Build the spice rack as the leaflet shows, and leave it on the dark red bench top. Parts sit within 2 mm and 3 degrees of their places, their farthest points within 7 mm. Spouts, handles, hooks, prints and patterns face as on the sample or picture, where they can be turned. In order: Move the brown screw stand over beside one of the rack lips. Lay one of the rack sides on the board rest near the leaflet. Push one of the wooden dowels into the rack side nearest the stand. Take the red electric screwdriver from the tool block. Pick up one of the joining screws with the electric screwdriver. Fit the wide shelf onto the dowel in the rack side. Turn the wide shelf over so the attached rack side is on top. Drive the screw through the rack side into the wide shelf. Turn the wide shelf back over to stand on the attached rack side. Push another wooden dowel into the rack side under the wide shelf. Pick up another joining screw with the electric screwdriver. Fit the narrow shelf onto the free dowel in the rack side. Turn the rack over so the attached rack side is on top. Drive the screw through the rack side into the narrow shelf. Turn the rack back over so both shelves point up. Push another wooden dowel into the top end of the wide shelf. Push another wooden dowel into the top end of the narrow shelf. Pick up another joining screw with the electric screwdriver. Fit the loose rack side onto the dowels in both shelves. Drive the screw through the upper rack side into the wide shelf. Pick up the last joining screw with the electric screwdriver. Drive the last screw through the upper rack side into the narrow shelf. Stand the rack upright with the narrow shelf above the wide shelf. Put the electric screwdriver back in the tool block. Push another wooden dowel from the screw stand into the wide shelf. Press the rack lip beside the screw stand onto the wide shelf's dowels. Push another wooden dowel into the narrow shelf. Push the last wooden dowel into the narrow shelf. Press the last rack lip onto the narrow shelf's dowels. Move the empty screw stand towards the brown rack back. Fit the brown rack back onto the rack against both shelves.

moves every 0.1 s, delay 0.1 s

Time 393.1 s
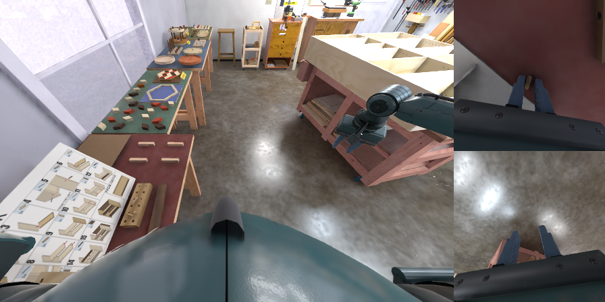C549 R604603342511598518417499556036e628541264 L332661277517598512435502576018e366552245 E500549

L499505499
L500504501
hold
hold
hold
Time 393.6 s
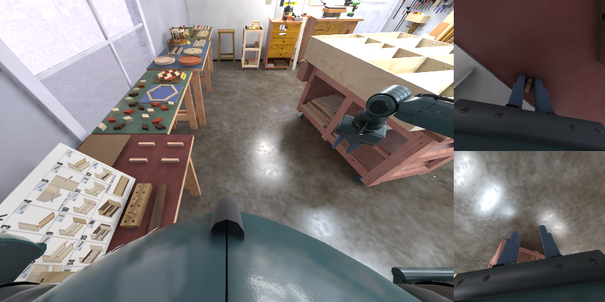C549 R604604342511598518417499556036e628541264 L332663277516598512435501576018e366554245 E500549

L500503501
L500502501
L500501501e500501496
L500500501
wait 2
L500500500
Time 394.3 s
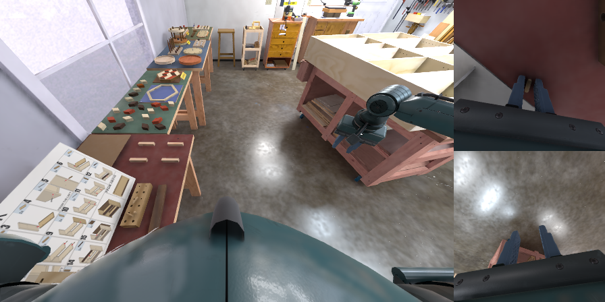C549 R604603342511598518417499556036e628541264 L332663277516598512435502576018e367553244 E500549

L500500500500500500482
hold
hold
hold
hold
